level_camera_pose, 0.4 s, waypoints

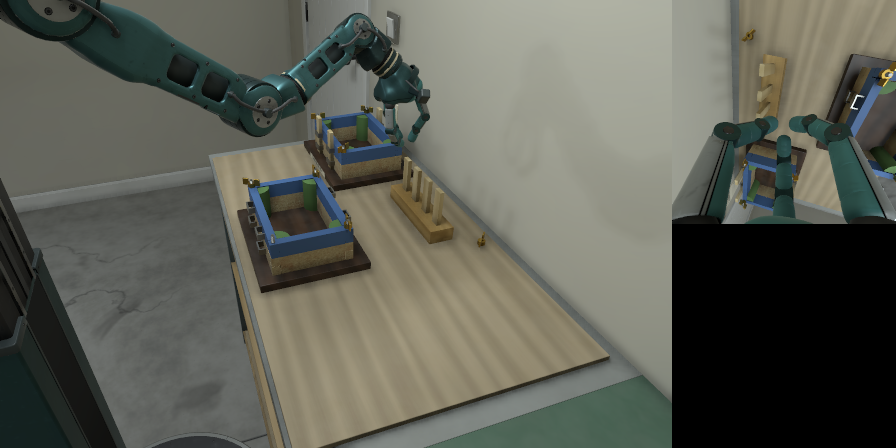R 139 451 996, 17 98 5, -99 17 4, 17, tips 0 -17 152, 14 8 152, -15 8 152. Base. Camera 709, -1 56 83, 100 2 0
R535613499517598505401517504017t500500500i500500500m500500500 B500500500

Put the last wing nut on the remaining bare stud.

R570598483527596508404527499018i501501500m499500500
